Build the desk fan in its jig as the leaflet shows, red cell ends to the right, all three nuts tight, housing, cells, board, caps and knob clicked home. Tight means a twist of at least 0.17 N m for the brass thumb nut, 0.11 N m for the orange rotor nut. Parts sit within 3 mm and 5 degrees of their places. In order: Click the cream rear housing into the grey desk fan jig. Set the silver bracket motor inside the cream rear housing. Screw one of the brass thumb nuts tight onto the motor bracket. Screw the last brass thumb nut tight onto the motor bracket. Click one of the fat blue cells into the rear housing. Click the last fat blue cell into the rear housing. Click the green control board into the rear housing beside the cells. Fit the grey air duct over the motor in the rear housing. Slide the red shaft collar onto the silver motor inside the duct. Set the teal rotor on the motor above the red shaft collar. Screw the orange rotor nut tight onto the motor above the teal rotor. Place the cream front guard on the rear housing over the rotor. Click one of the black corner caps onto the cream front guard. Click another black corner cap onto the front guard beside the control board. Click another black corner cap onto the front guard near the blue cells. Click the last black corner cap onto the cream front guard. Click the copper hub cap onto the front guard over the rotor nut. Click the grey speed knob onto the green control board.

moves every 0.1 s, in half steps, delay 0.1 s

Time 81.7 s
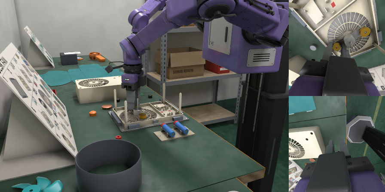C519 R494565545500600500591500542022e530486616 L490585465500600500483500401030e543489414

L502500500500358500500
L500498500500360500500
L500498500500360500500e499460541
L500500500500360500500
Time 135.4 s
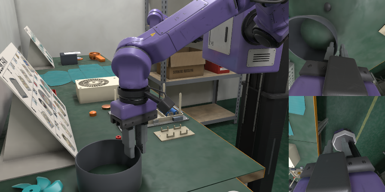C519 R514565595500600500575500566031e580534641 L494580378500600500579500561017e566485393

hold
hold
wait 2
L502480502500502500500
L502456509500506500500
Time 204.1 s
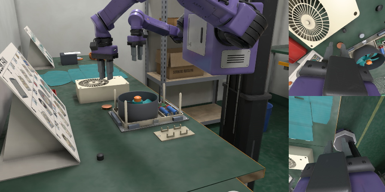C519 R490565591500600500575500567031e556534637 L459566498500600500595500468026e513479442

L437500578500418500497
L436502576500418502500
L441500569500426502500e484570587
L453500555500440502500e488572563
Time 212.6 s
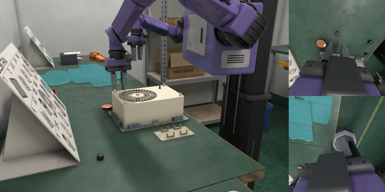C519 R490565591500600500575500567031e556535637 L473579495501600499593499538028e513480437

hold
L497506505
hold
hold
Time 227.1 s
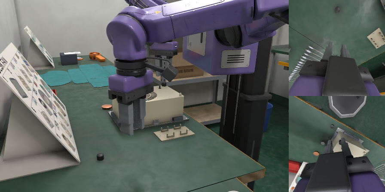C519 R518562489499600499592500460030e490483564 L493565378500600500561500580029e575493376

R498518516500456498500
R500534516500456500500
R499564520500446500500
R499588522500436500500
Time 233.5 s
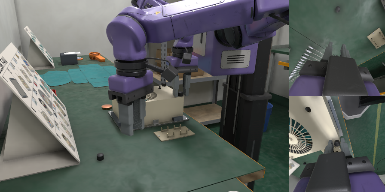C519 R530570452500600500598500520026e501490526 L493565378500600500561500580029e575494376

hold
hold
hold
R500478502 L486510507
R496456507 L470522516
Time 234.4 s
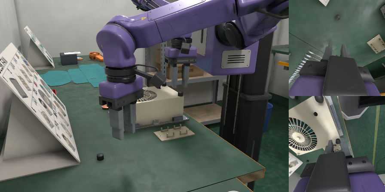C519 R528562458500600500598500520026e497485536 L484572383501600500560499580029e560488380

R443502624 L427552543
R443506631 L445538533
R445506631 L469520520
R445506631 L486508509
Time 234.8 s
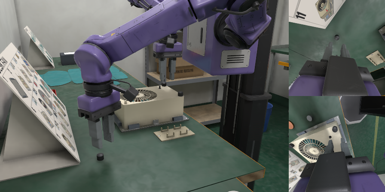C519 R518562479500600499598500520026e491482558 L472581390501600500561499580029e546489385

R443506631
R443508631
R443508631
R443508631
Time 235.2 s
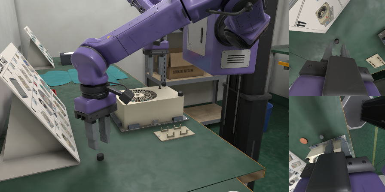C519 R510562498500600499598500520026e491482577 L471581390500600500561500580029e546489385

R442506630
R442506630
R442506630
R443506631
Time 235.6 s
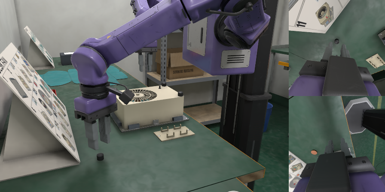C519 R498564524500600499598500520026e502486607 L471581390500600500561500579029e546489385

R443506631
R445506625
R456506605
R466506578
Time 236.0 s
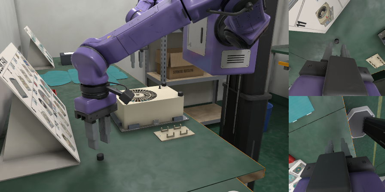C519 R489565545500600499598500520026e517494625 L471581390500600500561500580029e546489385

R479504547
hold
hold
R500500502
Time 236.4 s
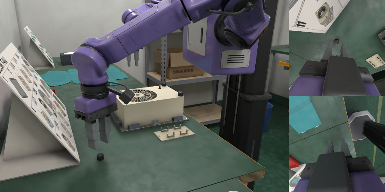C519 R485565553500600499598500520026e521497628 L471581390500600500561500580029e546489385

hold
hold
hold
L500516500
L500532500
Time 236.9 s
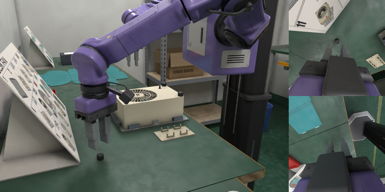C519 R485565553500600500598500520026e520496628 L471582390500600500561500580029e546489385

L500544500
L498542500
L500534500
L500526500e494512499
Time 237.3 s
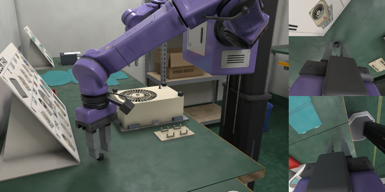C519 R485565553500600500598500520026e520496628 L471589390500600500561500580029e543492386

Le498510498
hold
hold
L500500500500500500471
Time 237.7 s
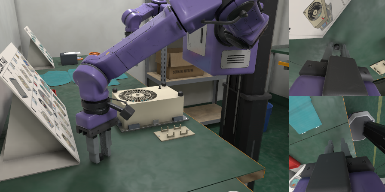C519 R485565553500600500598500520026e520497628 L471591390500600500561500580029e543493385

hold
hold
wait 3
L501478504
L505456515
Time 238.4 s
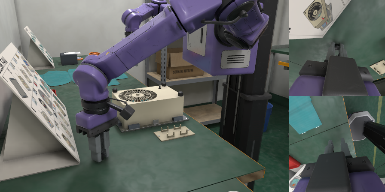C519 R485565553500600500598500520026e520497628 L471591390500600500561500580017e543493385

L514436544
L526430576e528456504
L533428600e526450510
L534428610e521448515
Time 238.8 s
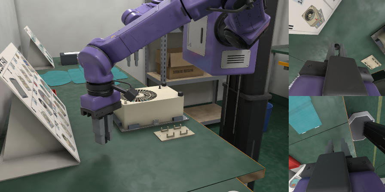C519 R485565553500600500598500520026e520496628 L474579401500600500561500580017e548485386

L538430613e515446522
L537434615e513446525
L539442616e505450530
L538452613e499454533
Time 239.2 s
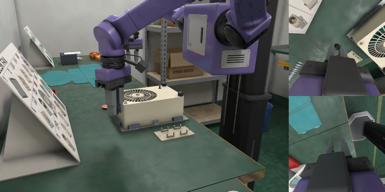C519 R485565553500600500598500520026e520496628 L480567421500600500561500580017e550476390

L530470593e493466529
L522488567
L510500535
L505502515
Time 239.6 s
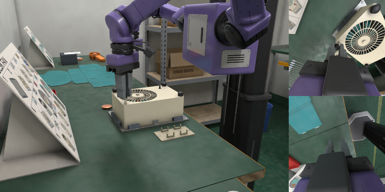C519 R485565553500600500598500520026e520496628 L485564434500600500561500580017e549471395

L501500504500500500500
hold
L500500500
L500502500
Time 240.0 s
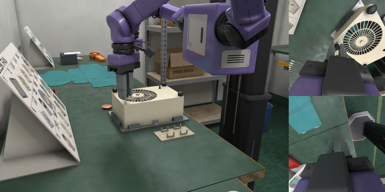C519 R485565553500600500598500520026e520496628 L485564434500600500561500580017e549471395

L500510498
L500516498
L500522498
L500522500
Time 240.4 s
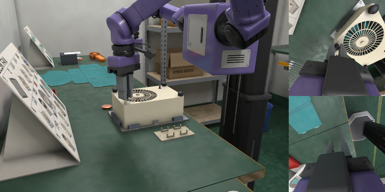C519 R485565553500600500598500520026e520496628 L485566434500600500561500580017e548472395

L500522500
L500522500
L500522500
L500522500
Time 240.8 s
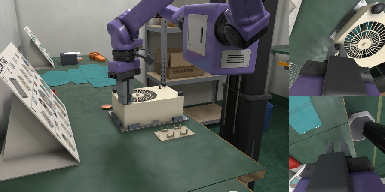C519 R486565553500600500598500520026e520496628 L485569434500600500561500579017e546472395

L500530500
L500534500
L500528500
L500518498
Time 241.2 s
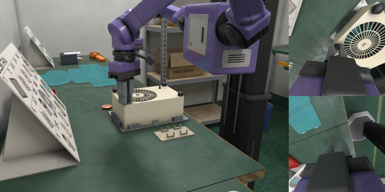C519 R486565554500600500598500520026e520496628 L485569434499600499561501579017e546472396

L500510498e501508494
L500504498500500498510
L500502500
hold
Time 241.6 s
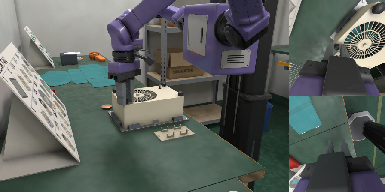C519 R485565553500600500598500520026e521497628 L485570434500600499561500579027e546473395

hold
hold
hold
hold
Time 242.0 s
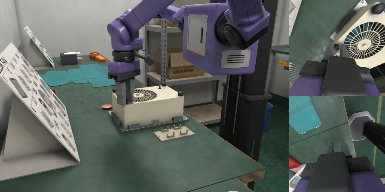C519 R485565553500600500598500520026e521496628 L485569434500600499561501579027e546473395

L500478500502498500500
L499456506502498500505
L487448528502494500500
L473460555500492500509
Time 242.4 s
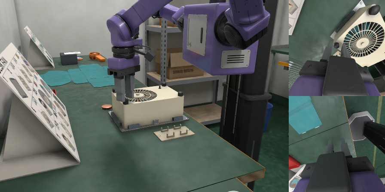C519 R485565553500600500598500520026e520496628 L484564435500600500560500580032e548470396

L456480586500486498500e438480564
L444496610500482498509e420486580
L439506624500480500500e413494593
L441508624500480500504e418500598
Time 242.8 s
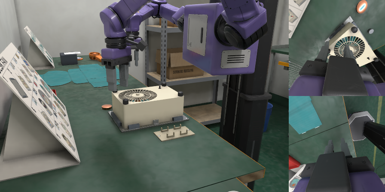C519 R485565553500600500598500520026e520496628 L476562452501600500552500586050e536467409

L448508609502482502500
L457508591502484502500
L469520565502488502500
L474534550502492500500
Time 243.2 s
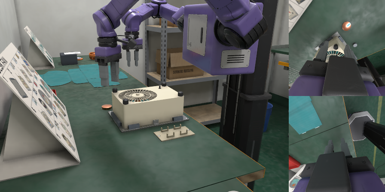C519 R485565553500600500598500520026e520496628 L468563469500600500543500590054e526468423

L478566544502492500500
L475588546502492500500e449550546
L478592542e451552542
L482574533500494502500e461544534
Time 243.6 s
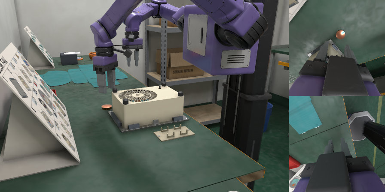C519 R485565553500600500598500520026e520497628 L464576477501600500539499592054e517476431

L492544519
hold
hold
hold
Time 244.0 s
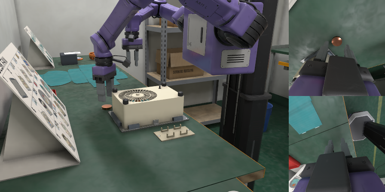C519 R485565553500600500598500520026e520496628 L463582479500600500537500593054e515479434

hold
L498516500
L498532500500502500500
L498542500
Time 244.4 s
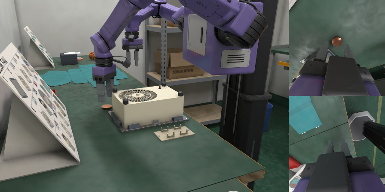C519 R485565553500600500598500520026e520496628 L462584479500600500538500593054e514480434

L498542500
L500534500
L502526502
L500514500
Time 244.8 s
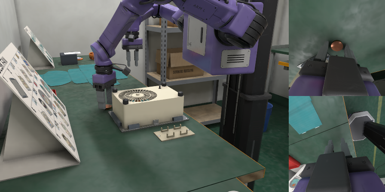C519 R485565553500600500598500520026e520496628 L462590479500600500538500592054e512483435

L500506500
hold
L500500500500500500460
L500500500500500500460
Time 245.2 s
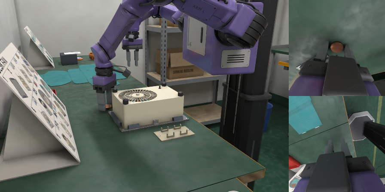C519 R485565553500600500598500520026e520496628 L462591479500600500538500592039e512484436

L500500500500500500461
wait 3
L502478498
L505454497
L512420491
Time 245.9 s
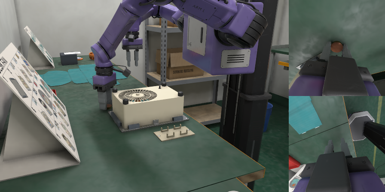C519 R485565553500600500598500520026e520496628 L462588479500600500538500592039e513482435

L522398483e543442463
L535384473
L545384465
L554396459
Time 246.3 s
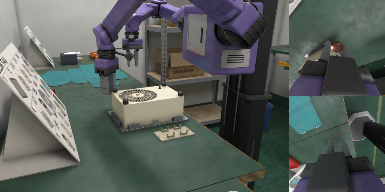C519 R485565553500600500598500520026e520496628 L467570475499600500538500592039e522470428

L560416454
L555448457
L548476460
L555494455e543488454
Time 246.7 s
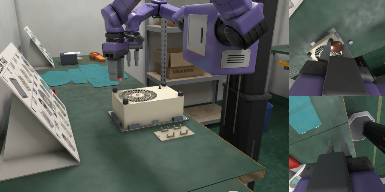C519 R486565553500600500598500520026e520496628 L477559468499600500538500592039e533462421

L566502445
L578510436
L580518438
L562530455
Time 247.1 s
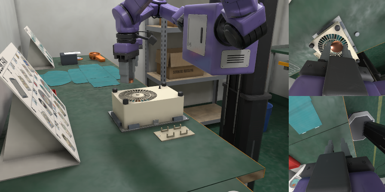C519 R485565553500600500598500520026e520496628 L489560458499600500538500592039e543461411

L537538474
L515532489
hold
hold
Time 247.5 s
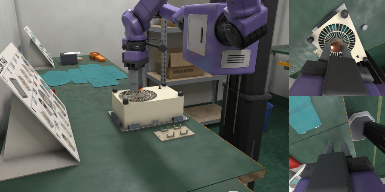C519 R485565553500600500598500520026e520496628 L493565455500600500538500592039e544461409

hold
hold
L500508500
L500518502
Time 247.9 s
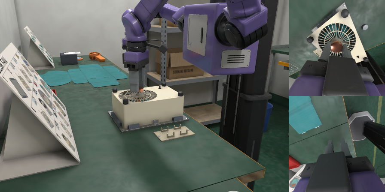C519 R485565553500600500598500520026e520496628 L494565455500600500538500592039e544461409

L502526500e484512496
L502526500e484512496
L502524500e486512499
L500524500e485508503
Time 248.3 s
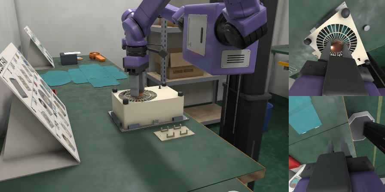C519 R485565553500600500598500520026e520496628 L494569455500600500538500592039e542462409

L500528500e483508504
L500532500e480510506
L500526500e487508505
L500518500e494506501
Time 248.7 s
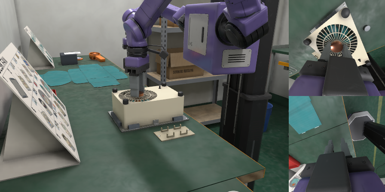C519 R486565554500600500598500520026e520496628 L494570455499600499538501592039e541463409

L500508500e498504500
L500502500503500497510e500502498
L500500500e500500498
Le500502498
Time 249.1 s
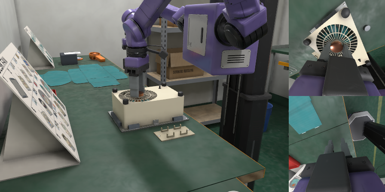C519 R485565553500600500598500520026e520496628 L494570455500600500538500592049e541463409

hold
hold
hold
hold
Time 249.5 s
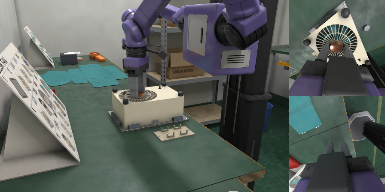C519 R485565553500600500598500520026e521496628 L494570455500600501538499592049e542463409

hold
L500480500
L501462504498504502496
L499456524498516502500
L496466546498532500495
L491488574500550500500e460510524
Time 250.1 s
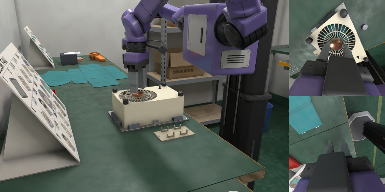C519 R486565553500600500598500520026e520496628 L494564457500600500543500590040e543461410

L489504592500564500500e441520534
L491514586500560500500
L494516572500550500495
L494520562502544500500
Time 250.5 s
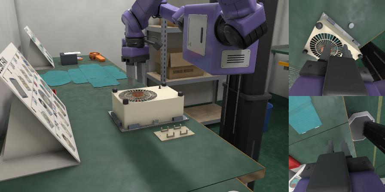C519 R485565553500600500598500520026e520496628 L492564471500600499571501571035e534464416

L494530560502542500500
L493554558502542500500
L493578556500540500500e436548545
L496580546500532500500
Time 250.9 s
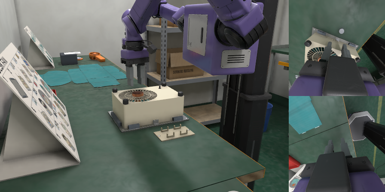C519 R485565553500600500598500520026e520496628 L491571481500600500586500551035e525469423

L497566532502522500500
L498538516
hold
hold
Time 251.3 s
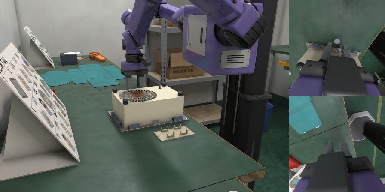C519 R485565553500600500598500520026e520497628 L490581487500600500592500539035e519474427

hold
hold
L500516500500502500500
L500532500
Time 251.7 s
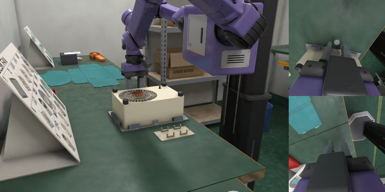C519 R485565553500600500598500520026e520497628 L490582487500600500592500539035e519475427

L500544500
L500542500
L500534500
L500526500e488516506
